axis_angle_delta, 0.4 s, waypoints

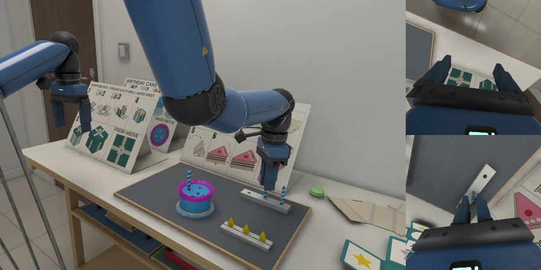R 527 -350 74, 0 0 -100, 84 54 0, 19. L 393 211 187, 0 0 -100, 0 100 0, 94. Base. Camera -149 -434 413, 88 37 -30, 40 -92 4

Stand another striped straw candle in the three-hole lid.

right position: 0.0 0.0 0.0; gripper: 1.3
left position: 0.0 0.0 0.0
base: 0.0 0.0 0.0
